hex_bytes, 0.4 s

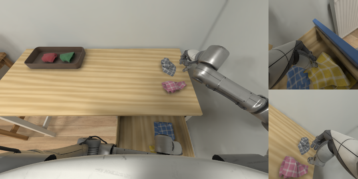R 287 476 486, 0 99 17, 0 -17 99, 36, tips 14 25 134, 25 77 135, 7 77 135, -11 77 131. L 211 788 69, -13 99 0, -99 -13 -1, 0, tips 17 -43 136, 26 -55 136, 6 -56 136, -11 -52 131. Base. Head 0 56. Camera 1518, 0 83 56, 100 0 0

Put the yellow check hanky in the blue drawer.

800800800800800800A7F8008008008008008008008008008008008007FE6DF85C83E806800FFF800800800800800800800800800800800800800800800800800
